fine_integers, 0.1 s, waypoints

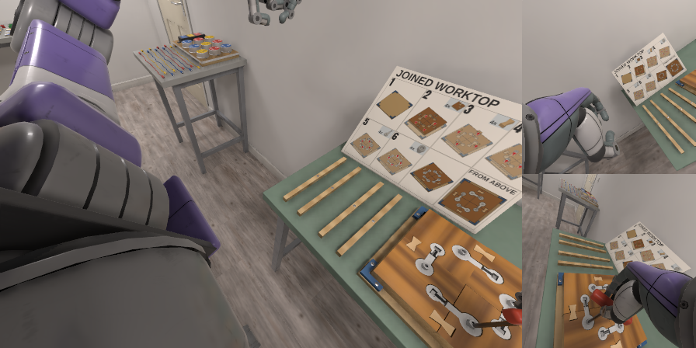R 435 -143 172, 0 4 -100, 62 78 3, 13, tips 16 33 124, 21 61 125, 4 60 125, -13 58 121. L 396 401 408, 0 0 -100, -100 0 0, 12, tips 18 -28 106, 18 -66 108, 6 -43 74, -10 -40 65. Base. Head 53 49. Camera 114 62 505, 39 52 -76, 80 -60 0
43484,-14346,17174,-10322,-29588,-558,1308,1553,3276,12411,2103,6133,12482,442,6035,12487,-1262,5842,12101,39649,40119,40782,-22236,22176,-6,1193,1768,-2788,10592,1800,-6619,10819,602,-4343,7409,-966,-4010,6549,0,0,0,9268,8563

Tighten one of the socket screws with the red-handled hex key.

43433,-14494,17281,-7730,-30339,-550,48,1516,4889,11838,2118,5216,12215,404,5767,12373,-1187,5513,11978,39693,40074,40763,-22234,22176,-7,1235,1760,-2745,10667,1849,-6533,10827,625,-4357,7260,-970,-4025,6474,2,12,0,9249,8563
